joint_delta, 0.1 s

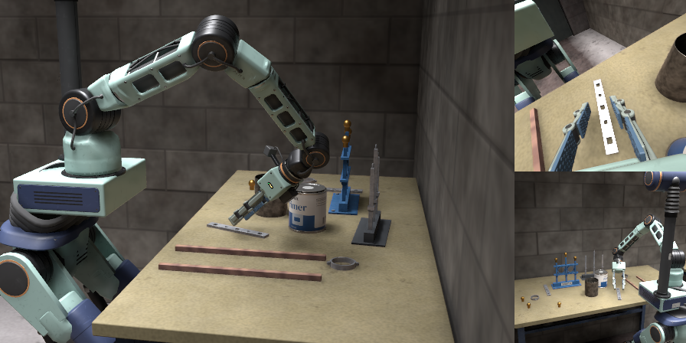R joints 15 60 33 94 -3 72 38, 359 157 48, -68 27 -68, 37 93 0, 46. Torso joints 291. Base. Camera 679 -1389 533, -18 96 -23, 98 18 0

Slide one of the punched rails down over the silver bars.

R494518492493495488495500 B500500500
